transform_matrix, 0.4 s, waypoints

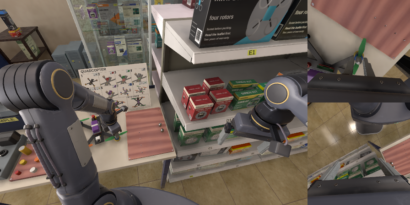R 307 -205 305, 0 0 -100, 0 100 0, 110. L 378 307 61, 1 0 -100, -62 -78 0, 25. Base. Camera 50 18 701, 68 16 -72, 23 -97 0
right matrix: -1.000 0.000 -0.002 0.307 0.000 1.000 0.000 -0.205 0.002 0.000 -1.000 0.305; gripper: 0.110
left matrix: 0.784 -0.621 0.005 0.378 -0.621 -0.784 0.002 0.307 0.003 -0.005 -1.000 0.061; gripper: 0.025
base: 0.000 0.000 0.000

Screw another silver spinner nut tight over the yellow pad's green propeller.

right matrix: -1.000 0.000 -0.001 0.307 0.000 1.000 0.000 -0.206 0.001 0.000 -1.000 0.305
left matrix: 0.788 -0.615 0.005 0.377 -0.615 -0.788 0.003 0.308 0.002 -0.005 -1.000 0.060; gripper: 0.000
